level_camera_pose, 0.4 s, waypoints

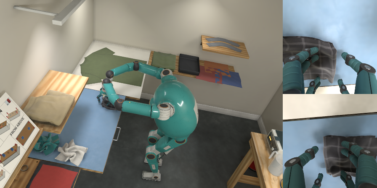R -126 1514 1730, -7 100 -3, 99 6 -16, 60, tips 0 -39 146, 12 38 147, -12 38 147. L -142 1513 1622, -7 100 2, -98 -7 17, 60, tips 0 40 146, 12 -38 146, -12 -38 147. Base. Camera 2351, 8 64 76, 99 -13 0
R468878683493600497599506484060t500500500i500500500m500500500 L464878655493600502402493517060t500500500i500500500m500500500 B500500500

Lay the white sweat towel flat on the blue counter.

R485850689487599502588512453060 L478850636486599502413487548060 B500501500
